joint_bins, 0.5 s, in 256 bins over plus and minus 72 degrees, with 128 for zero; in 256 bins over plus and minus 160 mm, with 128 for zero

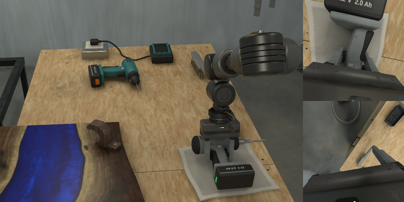R joints 156 -6 -116 96 -41 61 -155, 384 48 341, 0 0 -100, 0 100 0, 110. L joints -9 112 -15 133 -73 -1 88, 233 561 37, -19 19 -96, 70 71 0, 59. Torso joints 776. Camera -240 1454 851, 54 -66 -52, -77 -64 0

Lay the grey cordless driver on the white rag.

128 128 128 128 128 128 128 255 121 129 128 127 134 125 128 114 127
